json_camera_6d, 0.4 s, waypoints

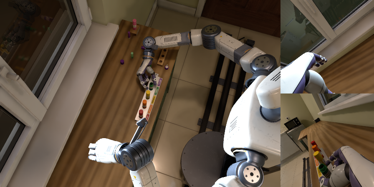R 55 -45 1470, 45 89 11, -86 46 -21, 20, tips 15 22 124, 15 71 126, 7 43 71, -10 41 62, -22 39 57. L -103 205 971, -1 40 92, 94 30 -13, 96, tips 15 12 123, 21 -106 124, 4 -106 125, -13 -107 122, -28 -104 102. Base. Camera 2144, 1 -40 -92
{"right": {"position": [0.055, -0.045, 1.470], "rotation": [0.239, 0.001, -0.971, -0.862, 0.460, -0.212], "gripper": 0.020, "thumb": [0.015, 0.022, 0.124], "index": [0.015, 0.071, 0.126], "middle": [0.007, 0.043, 0.071], "ring": [-0.010, 0.041, 0.062], "little": [-0.022, 0.039, 0.057]}, "left": {"position": [-0.103, 0.205, 0.971], "rotation": [0.329, -0.864, 0.382, 0.944, 0.303, -0.128], "gripper": 0.096, "thumb": [0.015, 0.012, 0.123], "index": [0.021, -0.106, 0.124], "middle": [0.004, -0.106, 0.125], "ring": [-0.013, -0.107, 0.122], "little": [-0.028, -0.104, 0.102]}, "base": [0.000, 0.000, 0.000]}

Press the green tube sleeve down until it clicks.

{"right": {"position": [0.065, -0.046, 1.457], "rotation": [0.251, 0.327, -0.911, -0.926, 0.356, -0.127], "gripper": 0.027, "thumb": [0.015, 0.018, 0.124], "index": [0.015, 0.076, 0.125], "middle": [0.006, 0.043, 0.074], "ring": [-0.010, 0.041, 0.065], "little": [-0.022, 0.039, 0.059]}, "left": {"position": [-0.103, 0.205, 0.972], "rotation": [0.328, -0.864, 0.382, 0.944, 0.303, -0.128], "gripper": 0.096, "thumb": [0.015, 0.012, 0.123], "index": [0.021, -0.106, 0.124], "middle": [0.004, -0.106, 0.125], "ring": [-0.013, -0.107, 0.122], "little": [-0.028, -0.104, 0.102]}, "base": [0.000, 0.000, 0.000]}
